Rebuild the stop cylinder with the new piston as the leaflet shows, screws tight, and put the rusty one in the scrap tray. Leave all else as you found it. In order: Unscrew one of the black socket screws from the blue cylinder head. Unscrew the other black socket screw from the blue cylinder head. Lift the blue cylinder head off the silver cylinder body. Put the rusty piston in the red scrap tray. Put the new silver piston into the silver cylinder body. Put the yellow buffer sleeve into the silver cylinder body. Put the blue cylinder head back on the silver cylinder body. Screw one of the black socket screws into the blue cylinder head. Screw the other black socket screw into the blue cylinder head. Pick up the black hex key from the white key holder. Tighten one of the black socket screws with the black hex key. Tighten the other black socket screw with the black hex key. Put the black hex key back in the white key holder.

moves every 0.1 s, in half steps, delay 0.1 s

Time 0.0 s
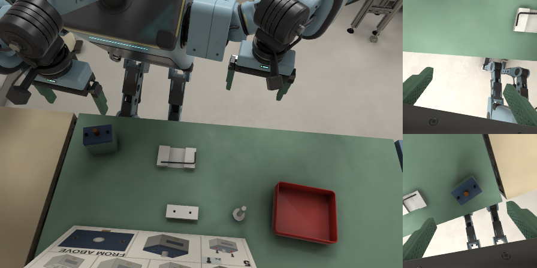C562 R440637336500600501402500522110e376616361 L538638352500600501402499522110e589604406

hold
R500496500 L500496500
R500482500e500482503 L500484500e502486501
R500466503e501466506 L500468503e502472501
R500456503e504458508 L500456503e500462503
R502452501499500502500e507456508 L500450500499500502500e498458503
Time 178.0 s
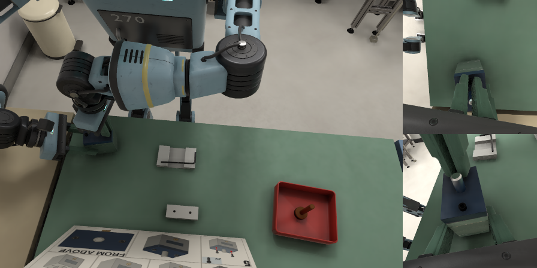C562 R439680334580558515517501402048e344640384 L448666338500600499479499402008e525608344

L500500500500594498500e500502500
L500500500502612498500
L500500500502614498500
L500502500500616498500
L500502500500616498500e500506498
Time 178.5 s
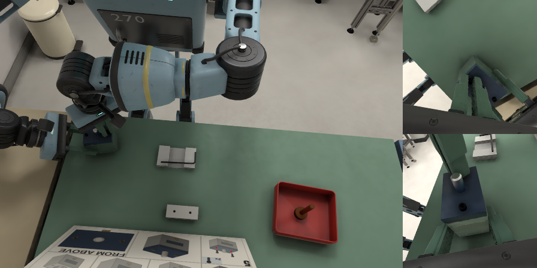C562 R439680334580558515517501402048e344640384 L448666338500600500415500448008e525609344

L500502500500616496500
L500502500500616496500
L500502500502616498500e500504500
L500502500502616498500
L498502500500616498500
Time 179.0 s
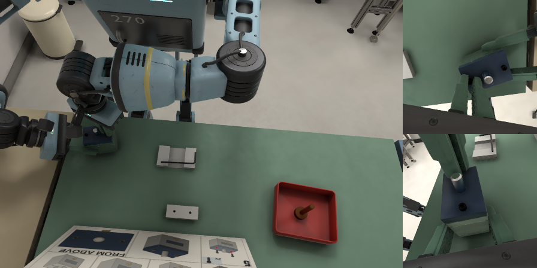C562 R439680334580558514517501401048e343640384 L448666338500600500416500554008e525611343

L498502500500616498500
L498502502500616496500e498504500
L498502502500616496500
L498502502502616498500e500502500
L498502502502616498500
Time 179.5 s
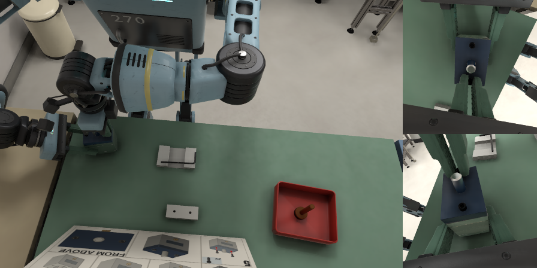C562 R439680334580558514517501402048e343640384 L448666337500600499511501599008e525613343

L498502502500618498500
L498504502500618498500
L500504502502616498500e500502500
L500504502502616498500
L500504502502616498500
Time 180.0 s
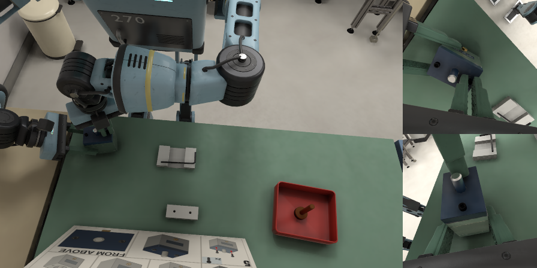C562 R439680334580558514517501402048e343640384 L448666337500600499594500534007e525614343

L500504502500616498500
L500504502500616498500e498500500
L500504502502616496500
L500504502502616496500
L500504502502608498500
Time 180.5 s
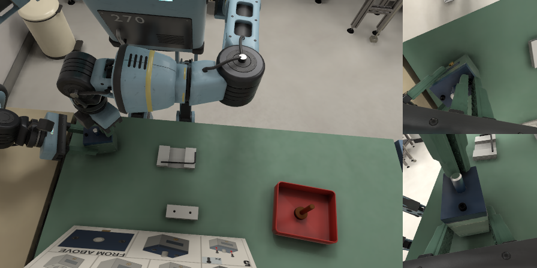C562 R439680334580558515517501402048e343640384 L448666337500600499572500430007e525615343

L498504502500568500500
L498504502500524500500
hold
hold
L500500500500500500500
hold
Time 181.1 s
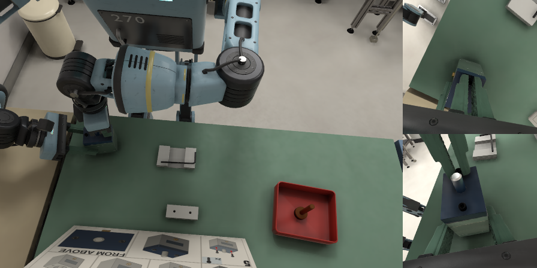C562 R439680334580558515517501402048e344640384 L448666337500600499527499404007e525616343

hold
hold
L500500500500500500506
hold
hold
hold
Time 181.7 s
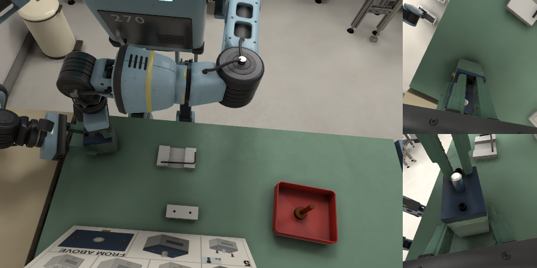C562 R439680334580558515517501402048e344640384 L448666337500600499527499404013e525616343

L500500500502480500500
L498502500502434502500
L498504502500400502500
L500502502498388502500e500496500
L500500500498384502500
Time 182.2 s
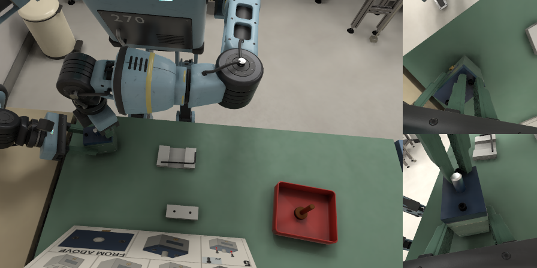C562 R439680334580558515517501402048e343640384 L448666338500600500573500432013e525617343

L500500498500386502500
L500502500500386502500e500496500
L500500500500384502500
L500500500500386502500
L500500500500386502500e500496500
